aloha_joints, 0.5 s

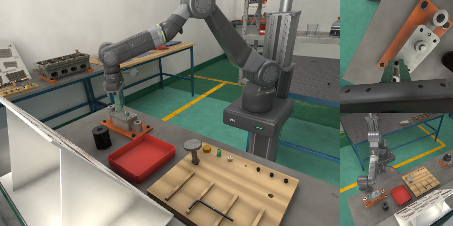R joints 31 52 53 0 75 -161, 576 -391 76, -1 1 -100, 78 63 0, 13. Torso joints 441. Base. Camera 1056 329 465, -65 -60 -46, -65 76 -7
[0.549, 0.916, 0.919, 0.004, 1.316, -2.803, 0.11, 0.441, 0.000, 0.000, 0.000]

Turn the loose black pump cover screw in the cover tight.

[0.549, 0.914, 0.922, 0.001, 1.309, -2.910, 0.00, 0.441, 0.000, 0.000, 0.000]
